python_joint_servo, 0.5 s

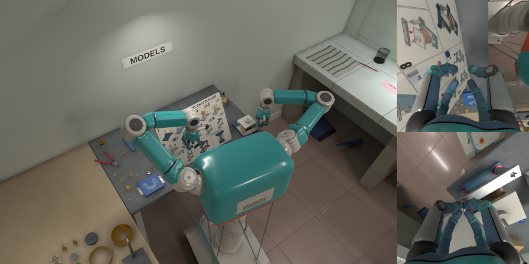R joints 66 89 -52 136 101 -90 47, 320 -320 93, -1 -1 -100, 96 28 -1, 9, tips 0 -10 122, 12 0 122, 0 12 122, -11 0 122. L joints 120 58 -90 131 -64 72 -43, 301 130 151, 0 0 -100, -71 -71 0, 30, tips 0 22 123, 21 0 123, 0 -21 123, -21 0 123. Torso joints 371. Base. Camera -634 542 1474, 58 -28 -77, -42 -91 2
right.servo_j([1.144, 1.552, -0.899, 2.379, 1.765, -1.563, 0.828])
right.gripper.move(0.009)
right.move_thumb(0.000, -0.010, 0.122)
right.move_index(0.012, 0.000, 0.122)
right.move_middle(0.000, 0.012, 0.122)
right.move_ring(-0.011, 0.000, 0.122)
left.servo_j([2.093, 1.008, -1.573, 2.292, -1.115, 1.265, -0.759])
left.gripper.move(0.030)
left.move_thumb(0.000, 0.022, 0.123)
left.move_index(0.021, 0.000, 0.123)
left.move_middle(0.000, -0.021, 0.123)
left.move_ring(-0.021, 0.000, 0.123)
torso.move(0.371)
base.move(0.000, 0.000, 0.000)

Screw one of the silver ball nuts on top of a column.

right.servo_j([1.166, 1.545, -0.930, 2.383, 1.753, -1.560, 1.978])
right.gripper.move(0.000)
right.move_thumb(0.000, 0.018, 0.100)
right.move_index(-0.026, 0.001, 0.084)
right.move_middle(0.000, -0.028, 0.084)
right.move_ring(0.027, 0.000, 0.085)
left.servo_j([2.092, 1.008, -1.574, 2.290, -1.115, 1.266, -0.760])
left.move_middle(0.000, -0.022, 0.123)
left.move_ring(-0.022, 0.000, 0.123)
base.move(0.000, 0.000, 0.001)
